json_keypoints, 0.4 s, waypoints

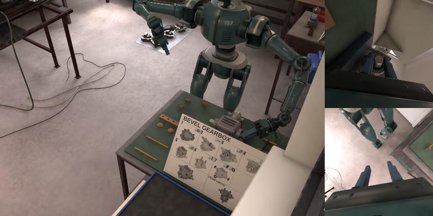R 306 -236 1067, -27 19 -94, 58 81 0, 48. L 604 406 967, 73 -62 -29, 34 -3 94, 27. Base. Camera 1678 657 2157, -60 -40 -69, -55 84 -1
{"right": {"points": [337.8, -259.5, 1180.0, 286.0, -263.9, 1066.7, 325.5, -209.1, 1066.7]}, "left": {"points": [515.9, 479.5, 1001.8, 612.0, 405.0, 989.4, 595.8, 406.2, 945.3]}, "base": [0.0, 0.0, 0.000]}

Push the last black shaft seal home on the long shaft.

{"right": {"points": [337.8, -259.4, 1180.0, 286.0, -263.8, 1066.7, 325.5, -209.0, 1066.6]}, "left": {"points": [495.8, 483.3, 1010.0, 591.8, 408.7, 997.6, 575.7, 410.0, 953.6]}}
